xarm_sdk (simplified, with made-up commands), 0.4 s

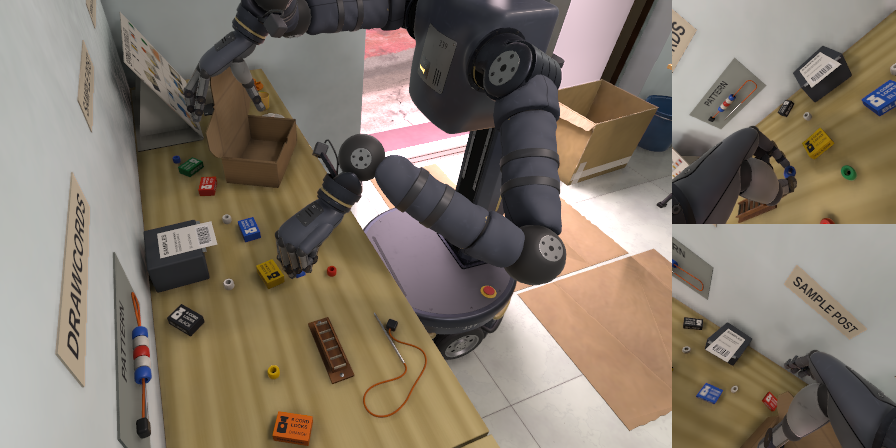R 588 86 229, 0 0 -100, 100 0 0, 96, tips 15 -12 123, 21 106 124, 4 106 125, -13 107 122, -28 104 102. L 528 354 56, 5 12 -99, -98 -21 -8, 5, tips 16 -33 125, 16 -61 126, 6 -44 66, -10 -42 59, -22 -40 54. Base. Camera 625 848 628, -23 -70 -68, -95 30 1
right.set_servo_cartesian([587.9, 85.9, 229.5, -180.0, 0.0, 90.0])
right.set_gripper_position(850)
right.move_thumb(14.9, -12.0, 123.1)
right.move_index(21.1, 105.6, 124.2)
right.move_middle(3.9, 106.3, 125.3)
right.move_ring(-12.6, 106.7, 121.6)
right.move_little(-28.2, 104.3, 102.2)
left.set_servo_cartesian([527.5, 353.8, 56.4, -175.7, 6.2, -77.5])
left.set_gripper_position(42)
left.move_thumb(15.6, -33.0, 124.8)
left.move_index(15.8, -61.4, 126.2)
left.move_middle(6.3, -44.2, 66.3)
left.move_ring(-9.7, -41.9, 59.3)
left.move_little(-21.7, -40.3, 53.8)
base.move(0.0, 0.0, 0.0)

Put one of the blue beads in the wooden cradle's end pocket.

right.set_servo_cartesian([587.7, 85.7, 229.7, -180.0, 0.0, 90.0])
left.set_servo_cartesian([523.4, 409.4, 56.2, -177.5, 22.9, -82.0])
left.set_gripper_position(0)
left.move_thumb(15.8, -39.0, 123.4)
left.move_index(16.6, -55.3, 124.6)
left.move_middle(6.3, -44.2, 65.8)
left.move_ring(-9.8, -42.1, 58.7)
left.move_little(-21.5, -40.2, 53.8)
